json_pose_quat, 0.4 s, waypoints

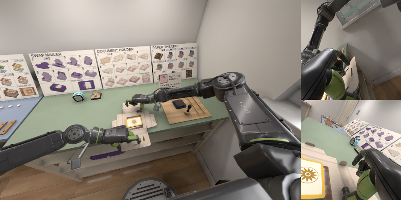R 540 8 825, 7 52 -85, 38 77 50, 38, tips 16 10 115, 15 84 116, 6 44 74, -10 40 66, -21 39 59. L 295 26 853, -13 -49 -86, -3 87 -49, 40, tips 15 -9 116, 15 -84 117, 6 -44 74, -10 -40 66, -21 -39 60. Base. Head -12 44. Camera 101 -16 1315, 70 -15 -70, -21 -98 0
{"right": {"position": [0.540, 0.008, 0.825], "rotation": [0.022, -0.197, -0.942, -0.271], "gripper": 0.038, "thumb": [0.016, 0.010, 0.115], "index": [0.015, 0.084, 0.116], "middle": [0.006, 0.044, 0.074], "ring": [-0.010, 0.040, 0.066], "little": [-0.021, 0.039, 0.059]}, "left": {"position": [0.295, 0.026, 0.853], "rotation": [0.067, -0.003, -0.965, 0.252], "gripper": 0.040, "thumb": [0.015, -0.009, 0.116], "index": [0.015, -0.084, 0.117], "middle": [0.006, -0.044, 0.074], "ring": [-0.010, -0.040, 0.066], "little": [-0.021, -0.039, 0.060]}, "base": [0.000, 0.000, 0.000], "head": [-0.211, 0.769]}

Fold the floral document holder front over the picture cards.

{"right": {"position": [0.540, 0.008, 0.819], "rotation": [0.022, -0.197, -0.941, -0.273], "gripper": 0.045, "thumb": [0.014, 0.003, 0.116], "index": [0.015, 0.084, 0.117], "little": [-0.021, 0.039, 0.060]}, "left": {"position": [0.344, 0.022, 0.899], "rotation": [0.042, 0.095, -0.973, 0.206], "thumb": [0.015, -0.010, 0.115], "index": [0.015, -0.085, 0.117], "ring": [-0.010, -0.039, 0.066], "little": [-0.022, -0.039, 0.060]}}
